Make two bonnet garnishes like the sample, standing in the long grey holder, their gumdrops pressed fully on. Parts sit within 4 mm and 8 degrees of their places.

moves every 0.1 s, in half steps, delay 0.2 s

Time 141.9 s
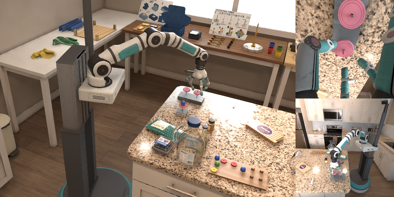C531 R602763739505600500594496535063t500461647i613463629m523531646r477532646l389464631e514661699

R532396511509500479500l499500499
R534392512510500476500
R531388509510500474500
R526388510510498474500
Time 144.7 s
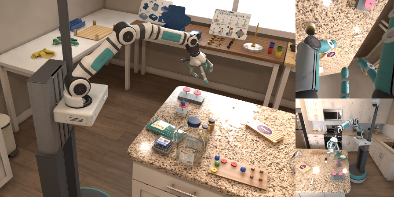C531 R594711685543589516583454533063t500461647i613463629m523531646r477532646l389464631e477634637

B486436500
B487439500
B488443500
B489448500
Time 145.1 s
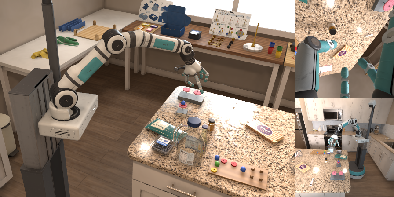C531 R583711658543589516583454533063t500461647i613463629m523531646r477532646l389464631e466635609

B491454500
B492461500
B493468501
B495476501
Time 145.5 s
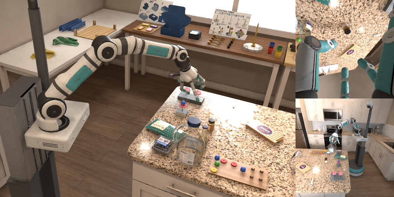C531 R575711637543589516583454533063t500461647i613463629m523531646r477532646l389464631e457635587

B497484500
B499492499
B502497500
B507498500
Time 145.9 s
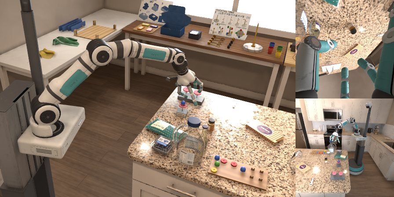C531 R571711628543589516582454533063t500461647i613463629m523531646r477532646l389464631e453635577

B514495500
B520492500
B527489501
B532487501
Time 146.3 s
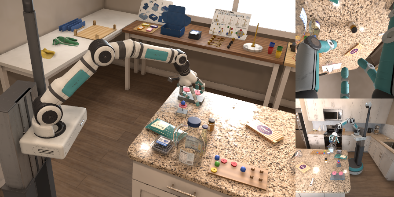C531 R575711627543589516582454533063t500461647i613463629m523531646r477532646l389464631e456635575

B537485500
B541484500
B545483500
B547482501
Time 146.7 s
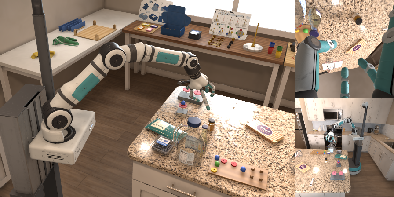C531 R588711618543589516582454533063t500461647i613463629m523531646r477532646l389464631e468635567

B549481501
B550480500
B550480500
B549481500
